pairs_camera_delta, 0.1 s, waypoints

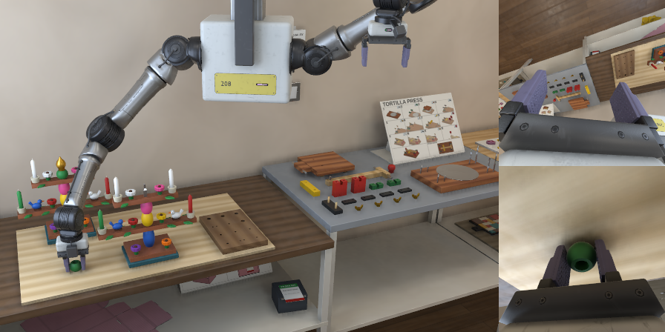R -569 325 1832, 0 92 38, 97 -9 21, 38. L 361 -281 1496, 0 92 39, -99 -4 11, 94. Base. Camera 1037, 0 -92 -39

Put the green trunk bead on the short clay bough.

R: position x=+3 y=-15 z=-8 rotation rx=+0.1 ry=+0.4 rz=+0.4 grip=-5 | L: position x=+0 y=+1 z=+1 | base forward=+0 left=+0 turn_left=+0.0
